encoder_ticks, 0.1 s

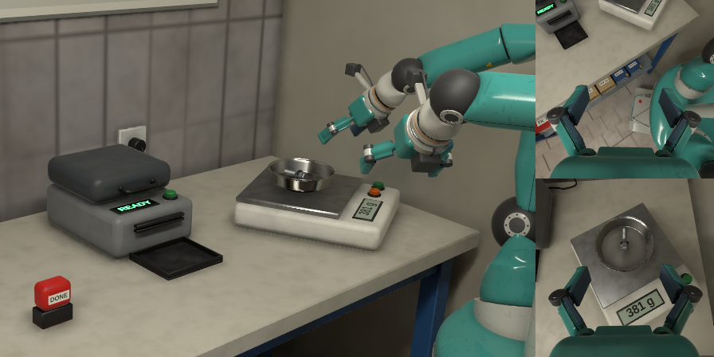R joints 27 -15 123 119 -27 57, 381 -507 1090, 50 -50 -71, -71 -71 0, 96. L joints -23 -8 110 24 61 111, 348 36 1201, 14 -72 -68, -99 -16 -4, 96. Torso joints 512. Camera 597 1328 1621, -4 -94 -33, -100 1 7
2358,1880,3450,3402,1736,2692,96,1789,1960,3300,2317,2741,3312,96,512

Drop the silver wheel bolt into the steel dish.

2348,1864,3454,3421,1720,2676,96,1789,1960,3301,2318,2740,3311,96,512
